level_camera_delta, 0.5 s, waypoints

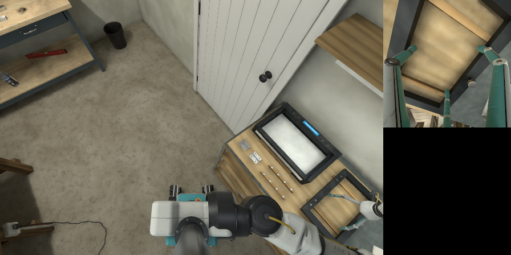R 806 1092 -4, 0 100 0, 58 0 -82, 172, tips 0 -92 199, 80 46 200, -80 46 200. Base. Camera 1949, -1 92 40, 100 1 0

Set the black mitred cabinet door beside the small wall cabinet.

R498502502501500501501t500500500i500500500m500500500 B500500500
